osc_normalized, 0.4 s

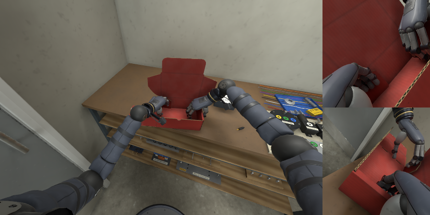R 603 -123 839, 1 -3 -100, -10 99 -3, 51, tips 15 14 124, 21 79 126, 4 80 126, -13 80 122, -27 82 109. L 623 64 858, 43 -19 -88, -80 36 -47, 47, tips 15 -16 124, 21 -78 125, 4 -78 125, -12 -78 122, -27 -81 109. Base. Head 8 45. Camera 129 11 1366, 70 10 -71, 14 -99 0

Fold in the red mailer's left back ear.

[0.000, 0.000, 0.000, 0.000, 0.000, 0.000, -0.10, 0.000, 0.000, 0.000, 0.000, 0.000, 0.000, -0.001, -0.006, -0.004, 0.000, 0.000, 0.000, 0.000, 0.000, 0.000, -0.269, 0.230, 0.175, 0.061, 0.131, -0.088, -0.37, 0.000, 0.053, 0.000, 0.000, -0.049, 0.000, 0.000, -0.076, 0.000, 0.000, -0.051, 0.000, 0.000, -0.032, 0.000, 0.000, 0.000, 0.000, 0.000, 0.000]
